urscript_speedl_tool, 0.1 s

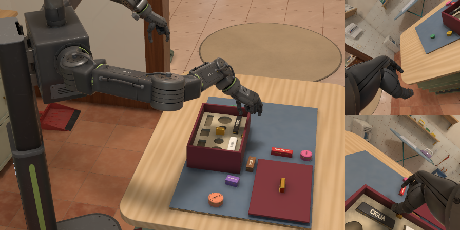R 244 1044 1621, 12 99 12, 96 -9 -26, 32, tips 13 9 105, 13 70 106, 5 36 62, -9 34 55, -18 33 50. L -68 969 2039, 0 100 0, -99 0 -12, 32, tips 13 -8 104, 12 -70 106, 5 -37 62, -9 -34 55, -18 -33 50. Base. Camera 1180, -1 54 84, 100 2 0

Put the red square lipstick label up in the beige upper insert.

speedl(in_tool([-0.031, 0.096, 0.003, 0.08, -0.10, -0.04]), a=5) # right
rq_move(79) # right
set_thumb([0.000, -0.054, -0.009]) # right
set_index([-0.002, 0.044, -0.009]) # right
set_middle([0.000, 0.000, 0.000]) # right
set_ring([0.000, 0.000, 0.000]) # right
set_little([0.000, 0.000, 0.000]) # right
speedl(in_tool([0.000, 0.000, 0.000, 0.00, 0.00, 0.00]), a=5) # left
rq_move(153) # left
set_thumb([0.000, 0.000, 0.000]) # left
set_index([0.000, 0.000, 0.000]) # left
set_middle([0.000, 0.000, 0.000]) # left
set_ring([0.000, 0.000, 0.000]) # left
set_little([0.000, 0.000, 0.000]) # left
set_base([0.000, 0.000, 0.00])
